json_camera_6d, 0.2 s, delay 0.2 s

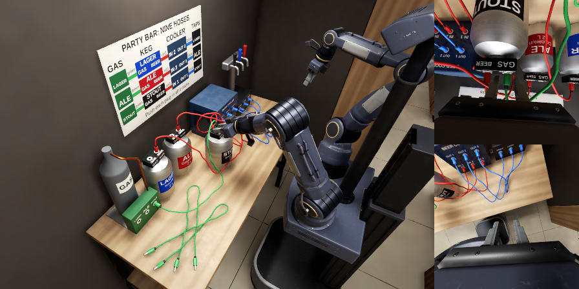R 425 -295 1197, -20 59 78, 67 -50 55, 31. L 6 -73 1156, -67 2 74, -62 53 -58, 31. Base. Camera 1759, 1 -73 -68
{"right": {"position": [0.425, -0.295, 1.197], "rotation": [-0.717, -0.631, 0.297, 0.669, -0.503, 0.547], "gripper": 0.031}, "left": {"position": [0.006, -0.073, 1.156], "rotation": [0.408, 0.846, 0.344, -0.618, 0.533, -0.578], "gripper": 0.031}, "base": [0.000, 0.000, 0.000]}

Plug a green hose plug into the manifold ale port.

{"right": {"position": [0.425, -0.295, 1.197], "rotation": [-0.717, -0.631, 0.297, 0.669, -0.504, 0.546], "gripper": 0.031}, "left": {"position": [0.036, -0.074, 1.121], "rotation": [0.412, 0.840, 0.352, -0.598, 0.541, -0.591], "gripper": 0.031}, "base": [0.000, 0.000, 0.000]}
